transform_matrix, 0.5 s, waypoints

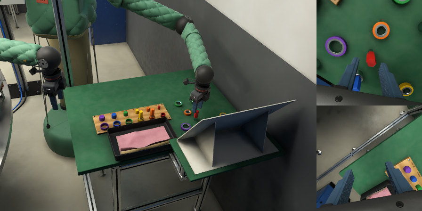R 776 136 1012, 0 0 -100, -99 12 0, 59. L 642 780 865, 0 0 -100, -69 72 0, 38. Base. Camera 1693 437 1771, -76 10 -64, 7 99 7
right matrix: -0.117 -0.993 0.001 0.776 -0.993 0.117 0.004 0.136 -0.004 -0.001 -1.000 1.012; gripper: 0.059
left matrix: -0.724 -0.690 -0.005 0.642 -0.690 0.724 -0.002 0.780 0.005 0.002 -1.000 0.865; gripper: 0.038
base: 0.000 0.000 0.000

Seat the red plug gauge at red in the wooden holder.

right matrix: -0.117 -0.993 0.002 0.776 -0.993 0.117 0.004 0.136 -0.004 -0.001 -1.000 1.012
left matrix: -0.724 -0.690 -0.003 0.640 -0.690 0.724 0.000 0.785 0.002 0.003 -1.000 0.843
